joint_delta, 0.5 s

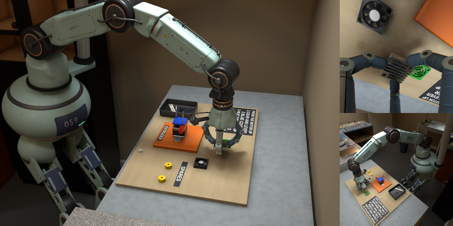R joints -11 55 58 0 59 -103, 619 140 45, -1 3 -100, -41 91 3, 40, tips 0 -25 132, 27 12 133, -27 12 133. Torso joints 251. Base. Camera 1110 -698 717, -56 67 -49, 78 63 -3

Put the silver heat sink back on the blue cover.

R489347674501482515485t500504498i482497492m518497492 B500500500
